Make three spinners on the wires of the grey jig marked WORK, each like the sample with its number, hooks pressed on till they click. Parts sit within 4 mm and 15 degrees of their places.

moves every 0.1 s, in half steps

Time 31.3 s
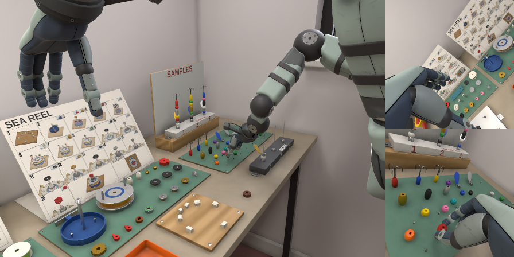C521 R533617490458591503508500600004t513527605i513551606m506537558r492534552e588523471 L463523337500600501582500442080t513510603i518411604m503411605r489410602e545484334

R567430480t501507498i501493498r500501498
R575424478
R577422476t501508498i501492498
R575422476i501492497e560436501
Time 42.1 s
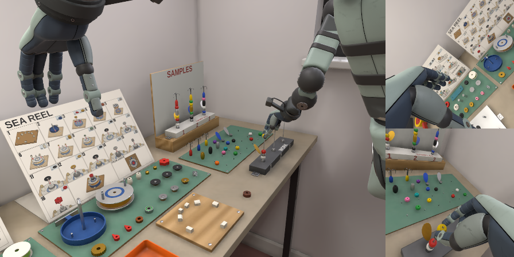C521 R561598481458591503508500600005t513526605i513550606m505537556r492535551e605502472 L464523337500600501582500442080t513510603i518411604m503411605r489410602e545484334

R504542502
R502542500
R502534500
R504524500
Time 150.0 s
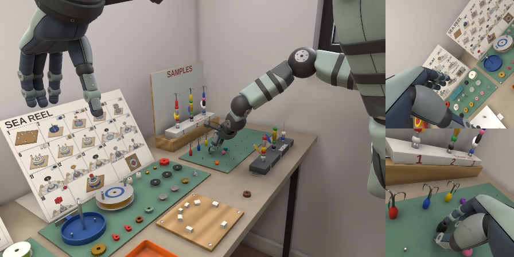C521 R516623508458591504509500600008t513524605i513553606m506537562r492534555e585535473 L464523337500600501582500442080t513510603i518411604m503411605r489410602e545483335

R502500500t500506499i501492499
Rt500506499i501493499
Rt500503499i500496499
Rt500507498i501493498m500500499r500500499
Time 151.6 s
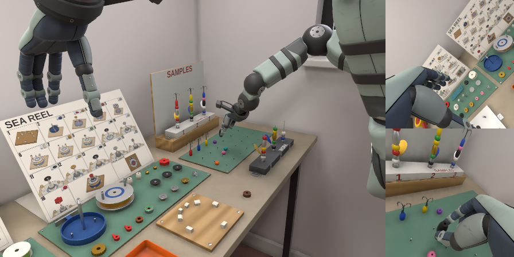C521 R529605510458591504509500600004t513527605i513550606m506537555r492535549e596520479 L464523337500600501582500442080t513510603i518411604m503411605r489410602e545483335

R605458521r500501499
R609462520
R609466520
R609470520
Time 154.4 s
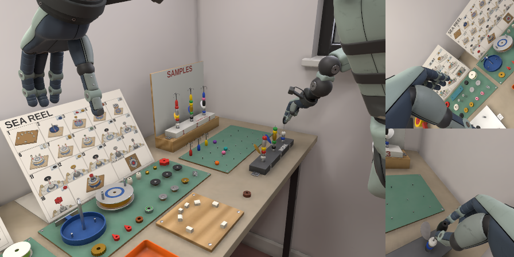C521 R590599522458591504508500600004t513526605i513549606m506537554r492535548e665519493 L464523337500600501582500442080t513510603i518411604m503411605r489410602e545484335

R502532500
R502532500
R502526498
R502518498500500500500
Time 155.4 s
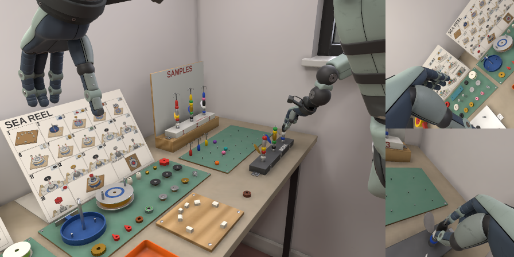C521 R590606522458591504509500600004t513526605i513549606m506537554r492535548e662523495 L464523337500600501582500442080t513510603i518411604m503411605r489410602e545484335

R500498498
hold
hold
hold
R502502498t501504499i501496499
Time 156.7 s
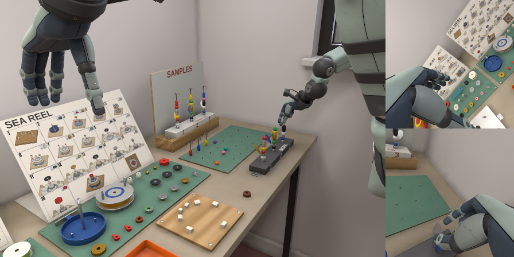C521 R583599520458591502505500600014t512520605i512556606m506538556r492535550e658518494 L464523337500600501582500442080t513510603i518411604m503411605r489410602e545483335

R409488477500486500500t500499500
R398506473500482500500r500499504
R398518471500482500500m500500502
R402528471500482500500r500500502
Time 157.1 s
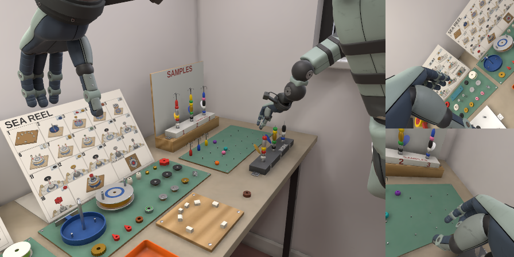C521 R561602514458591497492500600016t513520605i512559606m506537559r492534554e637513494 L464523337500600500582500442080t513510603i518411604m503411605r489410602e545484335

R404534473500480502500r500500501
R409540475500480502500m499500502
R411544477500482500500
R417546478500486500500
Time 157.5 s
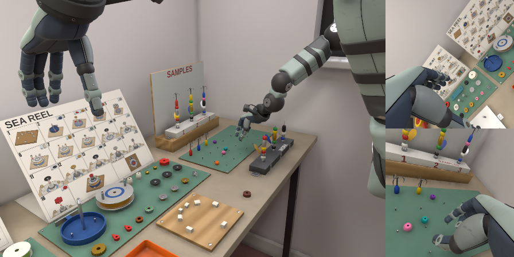C521 R541611509459591491479500598015t513520605i512559606m505537561r492534555e617519492 L464523337500600501582500442080t513510603i518411604m503411605r489410602e545483335

R427546480500488502500m500500501
R443544483500492502500m500500501
R461540488
R482532495m500500501
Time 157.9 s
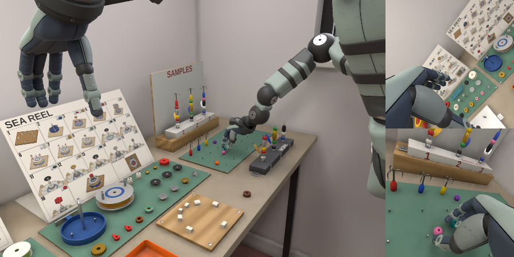C521 R529621505460591489474500597015t513520605i512559606m505537562r492534555e605527488 L464523337500600501582500442080t513510603i518411604m503411605r489410602e545483335

R496524500
R504512500
R504502500
hold
hold
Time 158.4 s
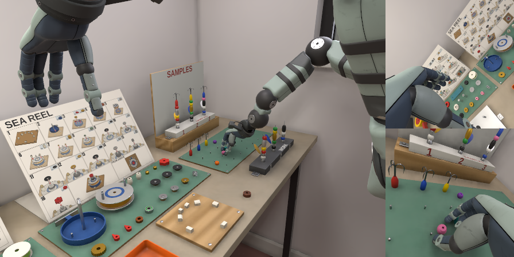C521 R529623505459591489474500597015t513520605i512559606m505537562r492534555e603529488 L464523337500600501582500442080t513510603i518411604m503411605r489410602e545483335

R502504502t500503500i500496500
R502510502t500506500i501492500
hold
Rt500505500i501492500
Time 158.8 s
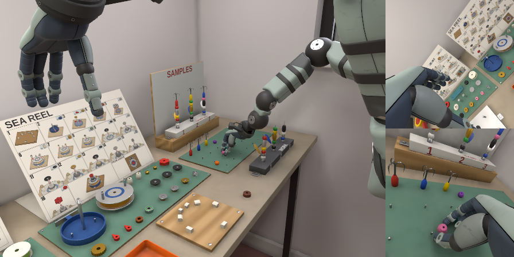C521 R529624505459591489474500597008t513524605i513552606m505537562r492534555e603530488 L464523337500600501582500442080t513510603i518411604m503411605r489410602e545483335

Rt500506499i501492499
Rt499506499i500493499
Rt499504499i500496499
Rt500509497i501493497m500500498r500500498
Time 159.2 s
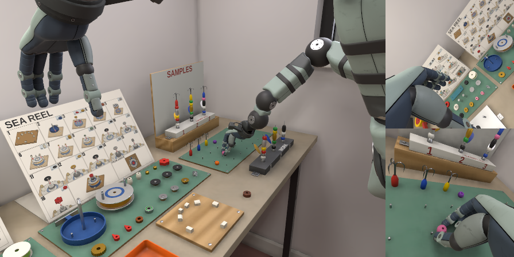C521 R529624505459591489474500597006t513524605i513549606m505537562r492534555e603530488 L464523337500600501582500442080t513510603i518411604m503411605r489410602e545483335

Ri501492497m500500497
R504500502t500510497i501492497r500500497
R508488504m500500497
R516474505t500508498i501493498r500500498
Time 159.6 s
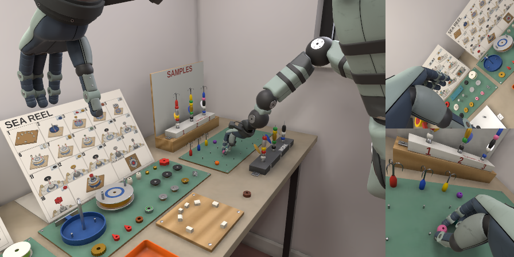C521 R530623506459591489474500597005t513525604i513548605m505537559r492534552e603530488 L463523337500600501582500442080t513510603i518411604m503411605r489410602e545483335

R536466508500504500500t500507499i501495499m500500497r500500498e535478514
R559462513500508500500r500501498
R579456518500512500500
R591452523500514500500i501493498
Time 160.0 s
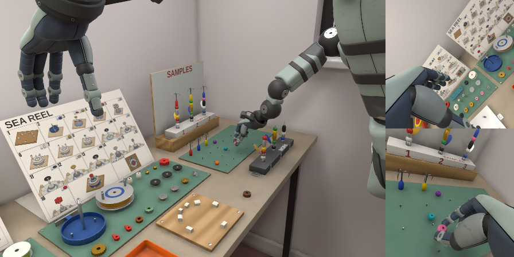C521 R543614509459591492481500598005t513526605i513550606m505537557r492535550e614523492 L464523337500600501582500442080t513510603i518411604m503411605r489410602e545484334

R595450525500518500500
R595450523500520500500
R595450523500520500500t500507498
R595450523500520500500t500508498i501492498
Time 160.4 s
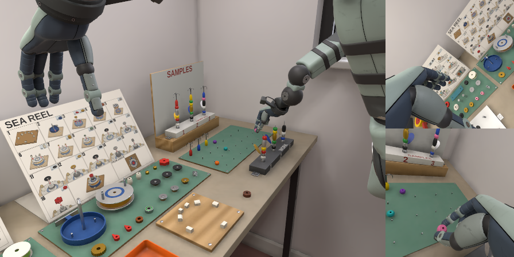C521 R564603515458591498495500600005t513526605i513549606m505537556r492535550e633515494 L464523337500600501582500442080t513510603i518411604m503411605r489410602e545484334

R595450523500518500500i501491497
R593452523500516500500t500509498m500500499r500501499
R585460522500514498500m500500498
R575466518500510498500t501509497r500501498e586516494
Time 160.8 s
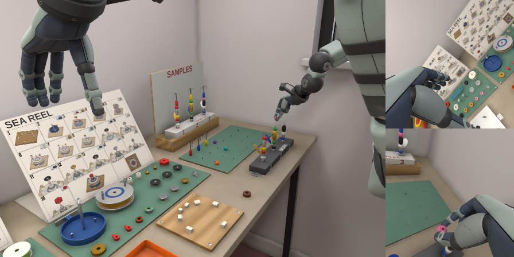C521 R582593520458591503506500600005t512525605i513548606m505537555r492536549e654513493 L464523337500600501582500442080t513510603i518411604m503411605r489410602e545484334

R559478513500506500500
R543490510
R522504505t501508498i501493498
R508516502t501506499i501495499m500500501r500499501
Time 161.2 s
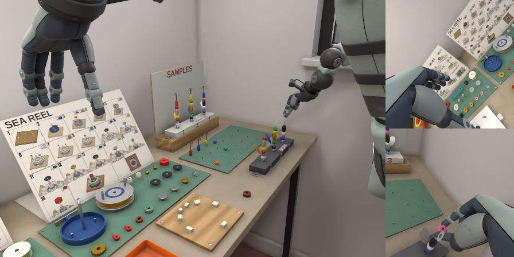C521 R590592521457590503508500600005t513526605i513549606m505537555r492536548e666518492 L464523337500600501582500442080t513510603i518411604m503411605r489410602e545484334

R502514500500502498500r500499502
Ri501494498m500500502
R502498498500500500500
hold
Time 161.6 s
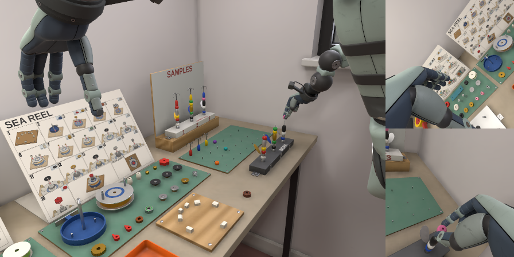C521 R590594521458591504509500600005t513525605i513549606m505537556r492535550e665518492 L464523337500600501582500442080t513510603i518411604m503411605r489410602e545484334

hold
R500502502
R500506504
R500508502
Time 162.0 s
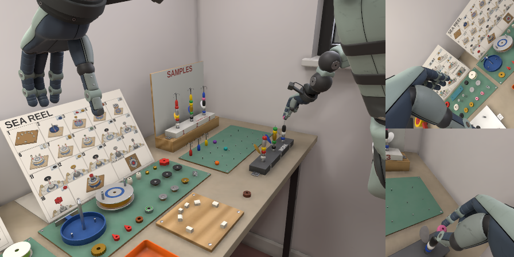C521 R590595522458591504509500600005t513525605i513549606m505537557r492535550e665519493 L464523337500600501582500442080t513510603i518411604m503411605r489410602e545484334

R502508500
R502508500
R502508500
R502512498
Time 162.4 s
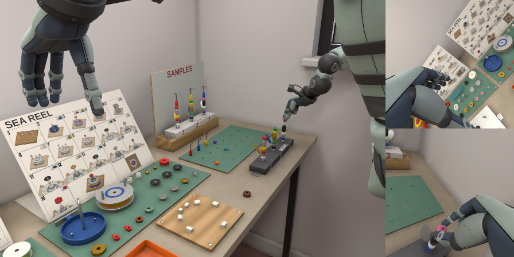C521 R590597522458591504509500600005t513525605i513549606m505537557r492535550e665520493 L464523337500600501582500442080t513510603i518411604m503411605r489410602e545484334

R502514498
R502516500
R502516500
hold
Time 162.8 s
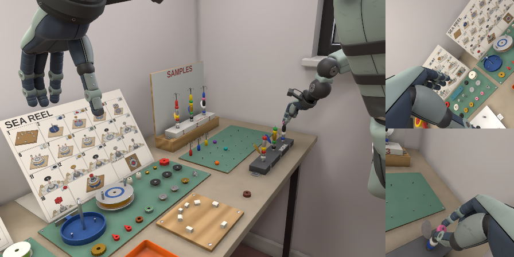C521 R590601522458591503509500600005t513525605i513549606m505537557r492535550e664521494 L464523337500600501582500442080t513510603i518411604m503411605r489410602e545484334

hold
hold
R502502498t500504499i500497499
Rt500499500i500499500
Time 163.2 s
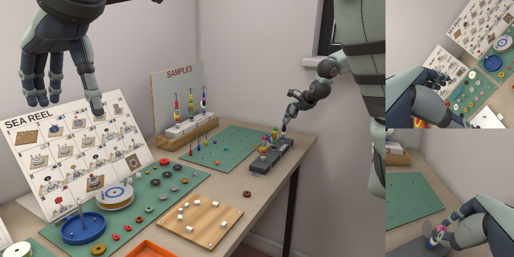C521 R590601522458591504509500600005t513525605i513549606m505537557r492535550e664521494 L464523337500600501582500442080t513510603i518411604m503411605r489410602e545484334

R500502500i500501500
Rt500499500
R494494500t500499500i500501500
R482490501t500499500i500502500
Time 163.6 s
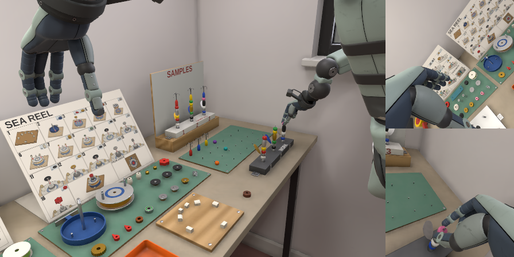C521 R588600522458591504509500600008t513523605i513550606m505537557r492535550e663521494 L464523337500600501582500442080t513510603i518411604m503411605r489410602e545484334

R456494502t500495500i499505500
R430502502t500494499i499509499m500500502r500499503
R406508503t500496499r500499504
R394512504t500500499i500505500r500499504
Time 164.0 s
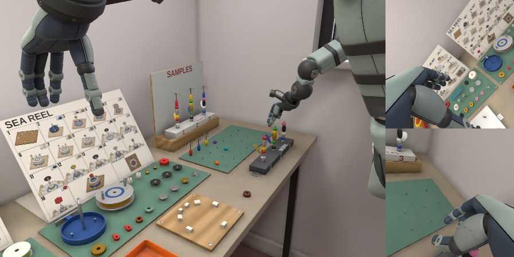C521 R572602523458591503509500600016t513519604i512558605m505537558r492534553e644515495 L464523337500600500582500442080t513510603i518411604m503411605r489410602e545484335

R390516504t500501500m500500502r500500503
R392520504
R394524504m500500502
R394526506m500500502
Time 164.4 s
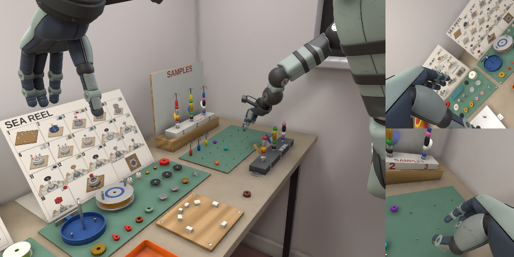C521 R548607524459591503509501600016t513520604i513559606m505537560r492534555e618518491 L464523337500600501582500442080t513510603i518411604m503411605r489410602e545484334

R394530506
R396532505
R402534505m500500501
R408536505
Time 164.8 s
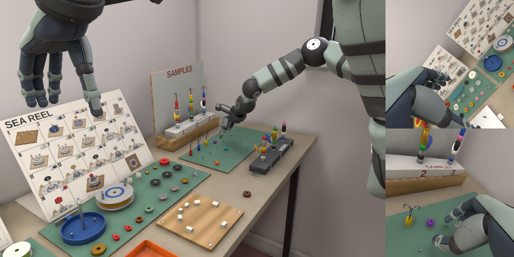C521 R525615526459591503509501600016t513520604i513559606m505537562r492534555e598529484 L464523337500600501582500442080t513510603i518411604m503411605r489410602e545484334

R424538504
R446536505
R466528504502500502500
R480518503
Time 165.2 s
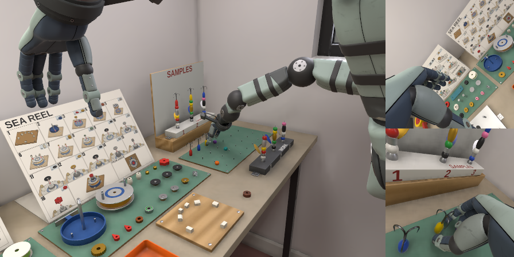C521 R513622526458591503509500600016t513520604i513559606m505537562r492534555e586543476 L463523337500600501582500442080t513510603i518411604m503411605r489410602e545484334

R492508502
hold
hold
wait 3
R506498502
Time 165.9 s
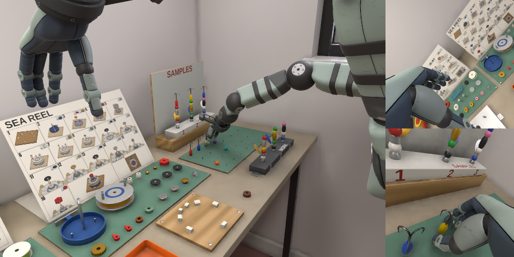C521 R513623527458591504509500600016t513520604i513559606m505537562r492534555e585545475 L464523337500600501582500442080t513510603i518411604m503411605r489410602e545484334

hold
hold
hold
R502502498t500503500i500495500
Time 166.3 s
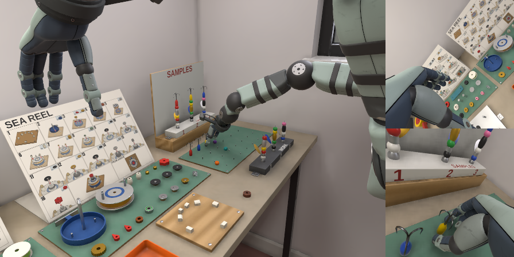C521 R513623527458591504509500600016t513520604i513559606m505537562r492534555e585545475 L464523337500600501582500442080t513510603i518411604m503411605r489410602e545484334

R502504498t499505500i500493500
R504504500
Rt500504500i501493499
Rt500504500i501493500
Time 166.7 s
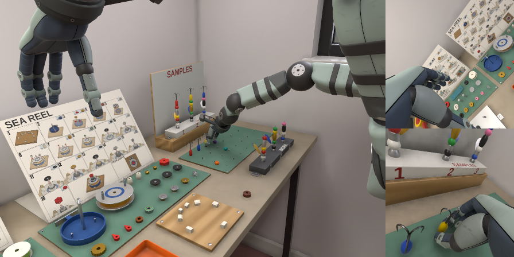C521 R513624527458591504509500600007t512525604i513551606m505537562r492534555e585546475 L464523337500600501582500442080t513510603i518411604m503411605r489410602e545484334

Rt500504500
Rt500504500i500495500
Rt500501500
Rt501505498i501492497m500500499
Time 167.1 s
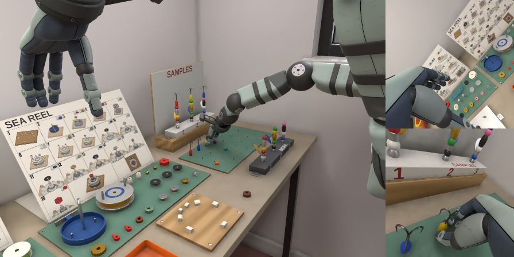C521 R513624527458591504509500600004t512526605i513548606m505537562r492534555e585546475 L464523337500600501582500442080t513510603i518411604m503411605r489410602e545484334

Rt501507497i502490496m500500497r500500497
hold
R502496498t501509498m500500497
R502488498m500500497r500500498
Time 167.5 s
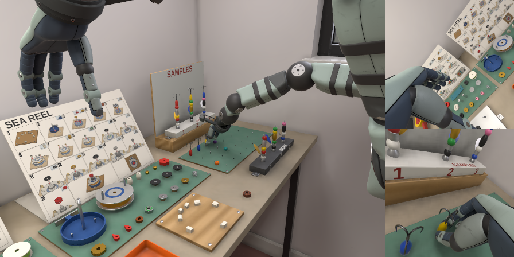C521 R513624527458591504509500600002t513527604i514547606m505537559r492534552e585546475 L464523337500600501582500442080t513510603i518411604m503411605r489410602e545484334

R504480498r500500498
R504472498
R504466500t501508498i501490497m500500497r500500498
R510456497
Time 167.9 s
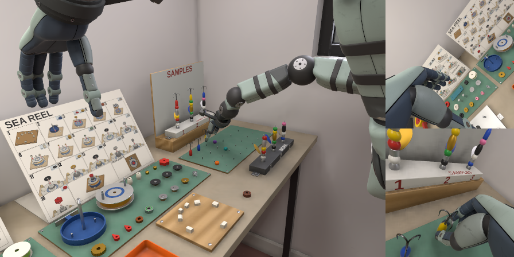C521 R513617527458591504509500600003t512527605i513547606m505537556r492534550e586542476 L464523337500600501582500442080t513510603i518411604m503411605r489410602e545484334

R522448493
R543442486r500501499
R567444476e558428535
R584448468e570432538
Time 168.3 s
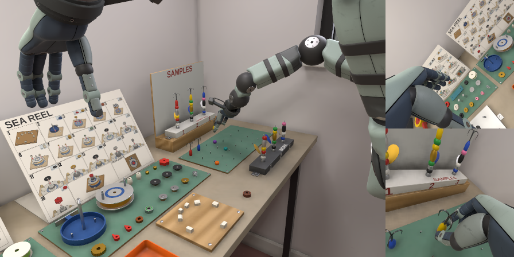C521 R523606523458591504509500600003t512527605i513547606m505537554r492535549e595528481 L464523337500600501582500442080t513510603i518411604m503411605r489410602e545484334

R592452463e574436530
R594456463
R596462463
R596466463
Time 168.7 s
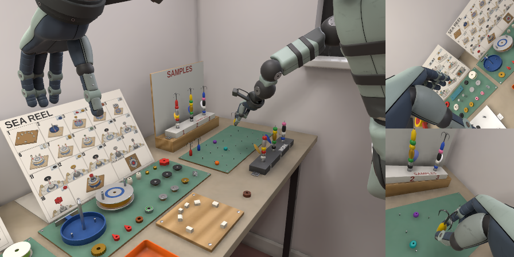C521 R543596514458590504508500600003t512527605i513547606m505537554r492535549e612514486 L464523337500600501582500442080t513510603i518411604m503411605r489410602e545484334

R598468463
R600470463
R598472461
R588476465
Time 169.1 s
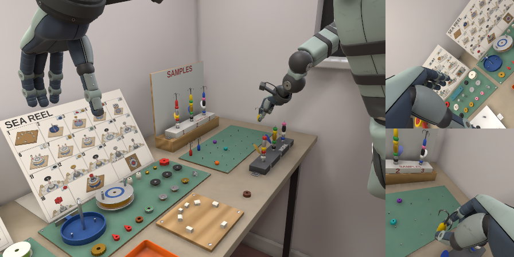C521 R564590506457590504508500600003t512527605i513547606m505537554r492535549e628506488 L464523337500600501582500442080t513510603i518411604m503411605r489410602e545484334

R579482470e560490505
R563490477
R545498484
R526510491
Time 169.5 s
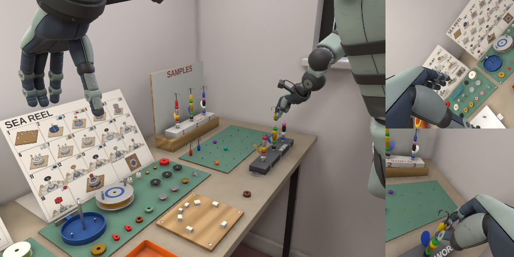C521 R576588501458591504508500600003t512527605i513547606m505537554r492535549e639505488 L464523337500600501582500442080t513510603i518411604m503411605r489410602e545484334

R510518495
R502514498
R502506500
hold
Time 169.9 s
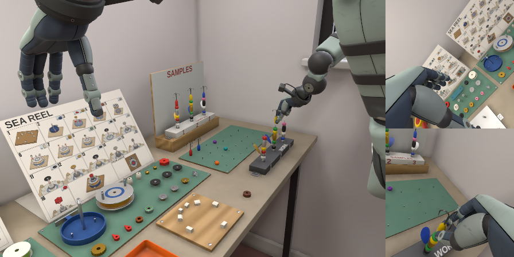C521 R576591501458591504509500600003t512527605i513547606m505537554r492535549e638505489 L464523337500600501582500442080t513510603i518411604m503411605r489410602e545484334

hold
hold
hold
R500500500
R498500500
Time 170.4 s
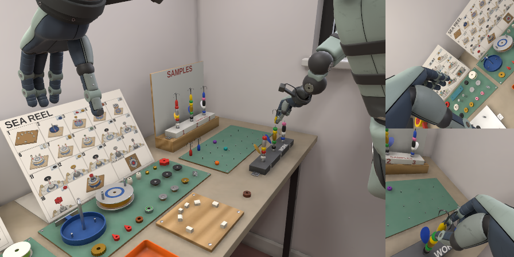C521 R576591501458591504509500600003t512527605i513547606m505537554r492535549e638506489 L464523337500600501582500442080t513510603i518411604m503411605r489410602e545484334

hold
hold
hold
R504500500494500504500i501492498r500501499
R504502502490500507500
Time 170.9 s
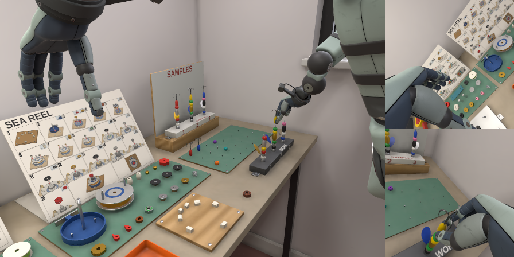C521 R576591501457590502509502600003t512527605i513547606m505537554r492535549e639506489 L464523337500600501582500442080t513510603i518411604m503411605r489410602e545484334

R504504504488500507500
R504506504490500505500
R502508500
R502508498
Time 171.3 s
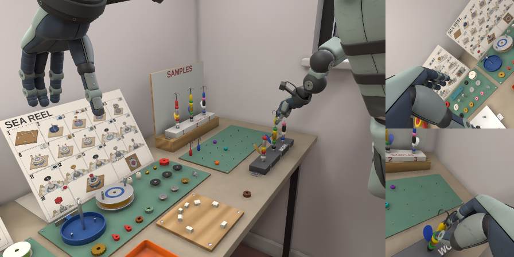C521 R576592502454589497509508599003t512527605i513547606m505537554r492536548e644509492 L464523337500600501582500442080t513510603i518411604m503411605r489410602e545484334

R502508498
R502508500500500502500
R502508500
R502508498
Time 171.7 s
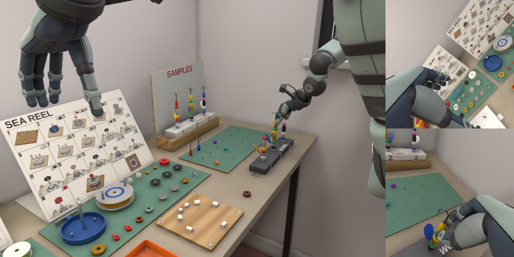C521 R576594502454588497508508599003t512527605i513547606m505537554r492536548e644510492 L464523337500600501582500442080t513510603i518411604m503411605r489410602e545484334

R502504498
hold
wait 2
Rt501504499i501495499
Rt500501500i500501500
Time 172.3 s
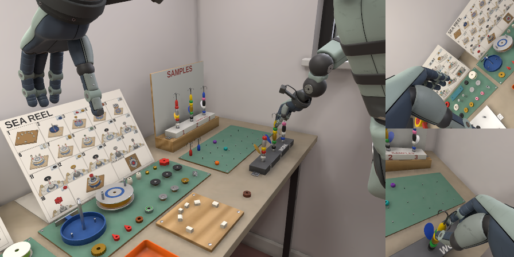C521 R576595501453588497508508599003t512527605i513547606m505537554r492536548e644511492 L464523337500600501582500442080t513510603i518411604m503411605r489410602e545484334

Rt500499500
Rt500499500
Rt500499500i500501500
Rt500499500i499502500
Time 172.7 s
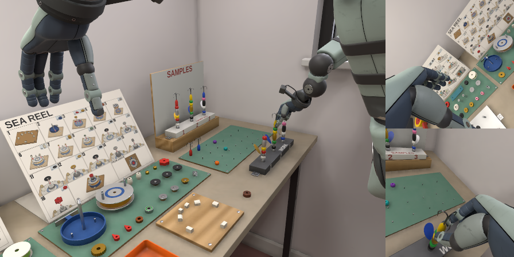C521 R576595502454588497508508599005t512525605i513547606m505537554r492536548e644511492 L464523337500600501582500442080t513510603i518411604m503411605r489410602e545484334

Rt500495500i499507499
Rt501491499i499515497m500500504r500499503
Rt500492499i499517497m500500505r500499504
Rt500496500i499508499r500499505
